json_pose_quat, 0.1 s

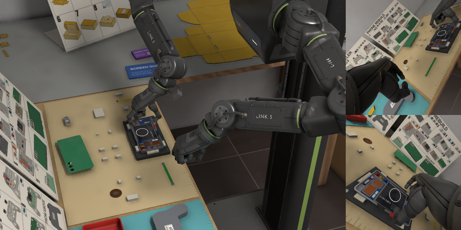R 437 -16 48, -2 2 -100, 100 -4 -2, 36, tips 13 6 96, 13 72 97, 5 37 55, -9 35 49, -18 34 45. L 396 271 128, 0 0 -100, -92 38 0, 1, tips 14 -29 91, 15 -49 92, 6 -36 62, -8 -34 55, -18 -33 49. Base. Camera 749 1248 1084, -24 -75 -61, -95 31 0
{"right": {"position": [0.437, -0.016, 0.048], "rotation": [0.012, -0.720, -0.694, 0.000], "gripper": 0.036, "thumb": [0.013, 0.006, 0.096], "index": [0.013, 0.072, 0.097], "middle": [0.005, 0.037, 0.055], "ring": [-0.009, 0.035, 0.049], "little": [-0.018, 0.034, 0.045]}, "left": {"position": [0.396, 0.271, 0.128], "rotation": [0.000, 0.555, -0.832, 0.003], "gripper": 0.001, "thumb": [0.014, -0.029, 0.091], "index": [0.015, -0.049, 0.092], "middle": [0.006, -0.036, 0.062], "ring": [-0.008, -0.034, 0.055], "little": [-0.018, -0.033, 0.049]}, "base": [0.000, 0.000, 0.000]}

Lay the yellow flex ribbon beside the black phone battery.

{"right": {"position": [0.437, -0.018, 0.053], "rotation": [0.000, -0.723, -0.691, -0.002], "thumb": [0.013, 0.006, 0.095], "middle": [0.005, 0.037, 0.061], "ring": [-0.009, 0.035, 0.053], "little": [-0.018, 0.033, 0.048]}, "left": {"position": [0.396, 0.271, 0.127]}}
